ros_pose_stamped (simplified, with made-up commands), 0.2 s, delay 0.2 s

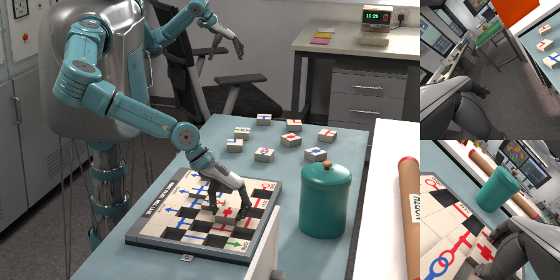R 468 -537 50, 1 -1 -100, 99 -16 1, 44, tips 14 16 124, 20 74 125, 3 75 125. L 360 422 182, 0 0 -100, -97 -26 0, 96, tips 15 12 123, 21 -106 124, 4 -106 125. Base. Camera 579 -1830 789, -11 91 -39, 99 13 1
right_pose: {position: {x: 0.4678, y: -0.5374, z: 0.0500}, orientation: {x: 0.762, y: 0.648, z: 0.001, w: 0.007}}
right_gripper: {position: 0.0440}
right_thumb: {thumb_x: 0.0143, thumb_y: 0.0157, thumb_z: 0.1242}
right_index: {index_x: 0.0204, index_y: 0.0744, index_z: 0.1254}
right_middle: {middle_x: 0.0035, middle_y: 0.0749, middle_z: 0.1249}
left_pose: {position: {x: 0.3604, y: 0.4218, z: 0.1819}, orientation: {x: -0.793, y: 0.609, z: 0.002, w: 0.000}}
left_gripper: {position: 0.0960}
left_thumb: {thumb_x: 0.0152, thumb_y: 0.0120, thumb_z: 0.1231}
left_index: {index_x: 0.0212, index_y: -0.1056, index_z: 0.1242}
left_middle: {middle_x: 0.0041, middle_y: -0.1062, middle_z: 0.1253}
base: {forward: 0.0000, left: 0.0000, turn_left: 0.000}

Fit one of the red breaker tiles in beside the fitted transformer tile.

right_pose: {position: {x: 0.4676, y: -0.5376, z: 0.0370}, orientation: {x: 0.762, y: 0.648, z: -0.003, w: 0.003}}
right_gripper: {position: 0.0294}
right_thumb: {thumb_x: 0.0169, thumb_y: 0.0502, thumb_z: 0.1144}
right_index: {index_x: 0.0200, index_y: 0.0513, index_z: 0.1194}
right_middle: {middle_x: 0.0041, middle_y: 0.0620, middle_z: 0.1212}
left_pose: {position: {x: 0.3611, y: 0.4212, z: 0.1817}, orientation: {x: -0.793, y: 0.609, z: 0.002, w: 0.000}}
base: {forward: 0.0000, left: 0.0001, turn_left: 0.000}
